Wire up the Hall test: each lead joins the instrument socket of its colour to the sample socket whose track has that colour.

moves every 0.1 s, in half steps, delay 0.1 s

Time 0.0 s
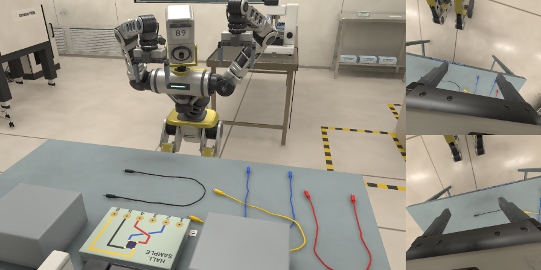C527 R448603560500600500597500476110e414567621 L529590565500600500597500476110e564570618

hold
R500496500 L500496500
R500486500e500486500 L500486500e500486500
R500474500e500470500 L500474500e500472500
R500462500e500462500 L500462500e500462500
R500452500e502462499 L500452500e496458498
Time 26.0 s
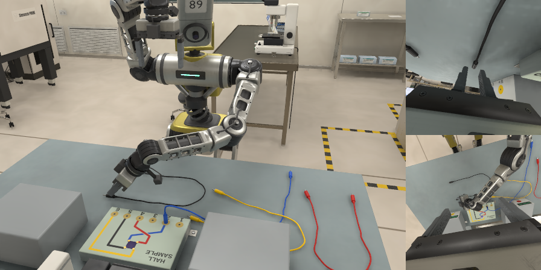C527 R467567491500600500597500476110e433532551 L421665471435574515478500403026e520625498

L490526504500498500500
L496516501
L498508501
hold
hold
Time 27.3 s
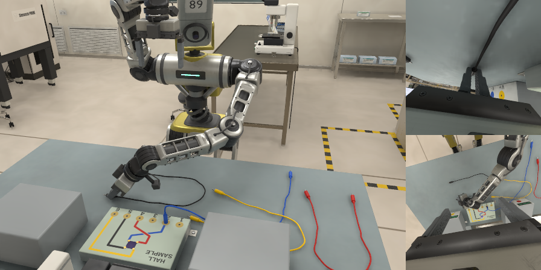C527 R467567491500600500597500476110e433532551 L419670472434574514479500402010e518627500

L500466500496502498500
L500448497489504499500
L503440495475510498500
L508440488458520494500
L516448476440530489500
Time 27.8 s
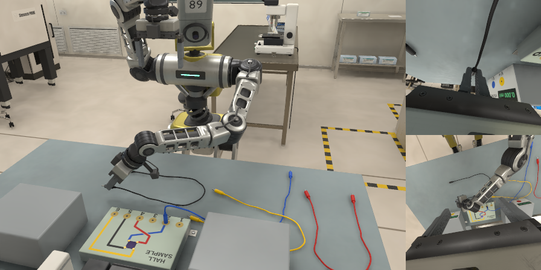C527 R467567491500600500597500476110e433532551 L420658471436577507473486405010e520622497

L524458463427536484500
L533464453424540476500
L540468446423542469500
L543468443426542464500
L545468442429542458500
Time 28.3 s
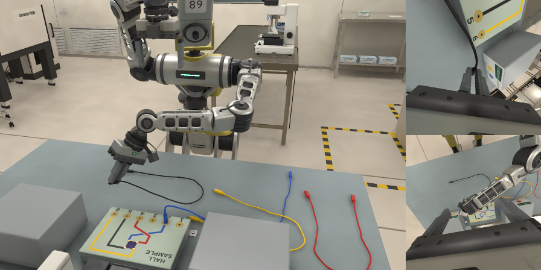C527 R467567491500600500597500476110e433532551 L428647459450582471435443450010e525609492

L545470442432542450500
L543474446436540445500
L536486453442536442500
L527502461450532443500
L515524468462524451500
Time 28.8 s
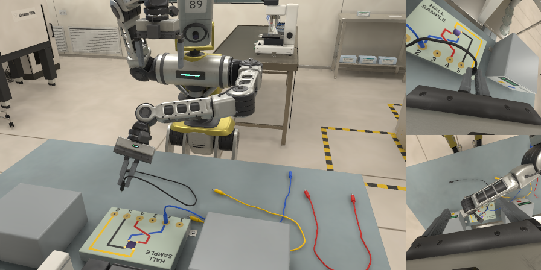C527 R467567491500600500597500476110e433532551 L439641444472573438404473511010e526596490

L507542475473516463500
L502552485486510478500
L499548490495504491500
L499534493
L497518497
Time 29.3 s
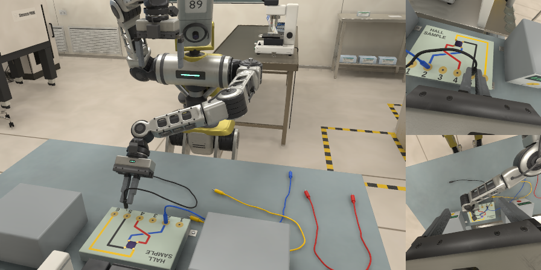C527 R467567491500600500597500476110e433532551 L441652439482567428403500524010e520598492

hold
L500502500
hold
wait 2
L502504499
L502510496
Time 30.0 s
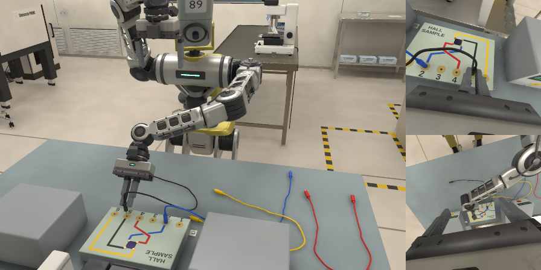C527 R467567491500600500597500476110e433532551 L441654439482567428403500524010e519600492

L500514497
L500514500
L498512501
L500516500
hold
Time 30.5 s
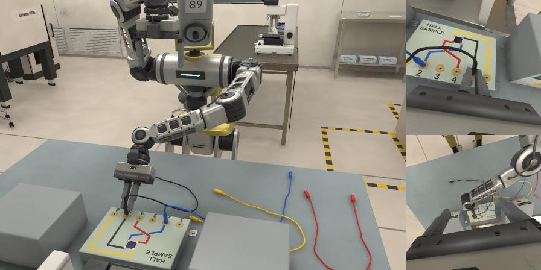C527 R467567491500600500597500476110e433532551 L441657439482567428403500524010e519601493

hold
L500506500
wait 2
L502512499
L503518500504500499500
L503522500
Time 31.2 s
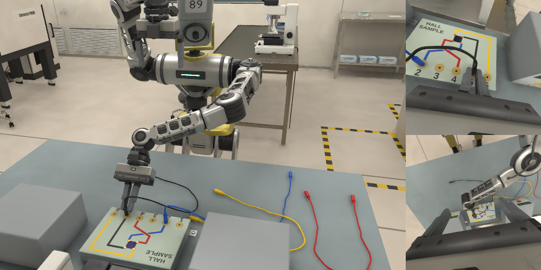C527 R467567491500600500597500476110e433532551 L441658439482566427403500524010e519602493

L503528500
L503532500506500498500
L504534502
L504532502
hold
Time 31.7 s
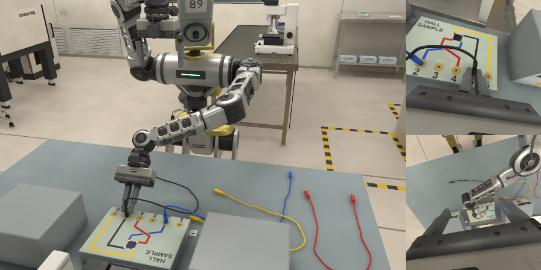C527 R467567491500600500597500476110e433532551 L441659439481566427403499525010e519603493

L503522500506500498500e496500501
L502512499504500499500
L502506499502500499500
L502502499502500499511
hold
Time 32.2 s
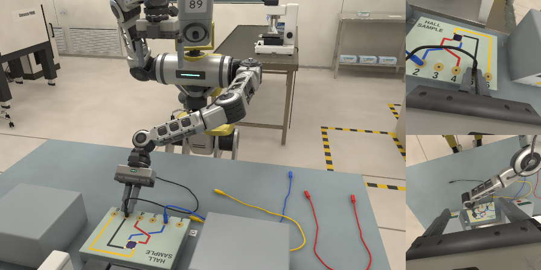C527 R467567491500600500597500476110e433532551 L441659439481566427403500525012e519602493

hold
L498498501
hold
hold
hold
L500496503
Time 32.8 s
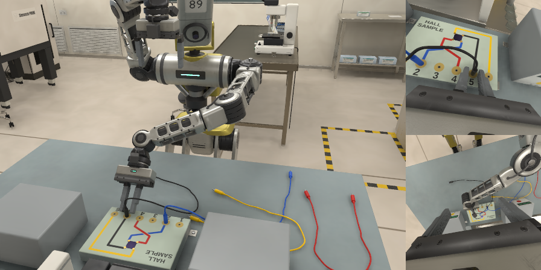C527 R467567491500600500597500476110e433532551 L441659438482567428403500525021e519602493

L502490509
L506476519
L508462530
L511442540503498503500
L515422545508496509500
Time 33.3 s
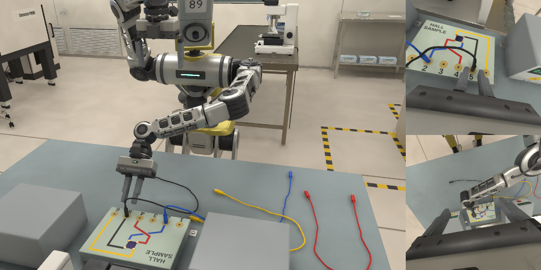C527 R467567491500600500597500476110e433532551 L442652444481567428403500525021e521599492

L526406539517490517500
L536400529530484525500e560448493
L555410511543478534500
L574426496550472539500
L594454487555466539500
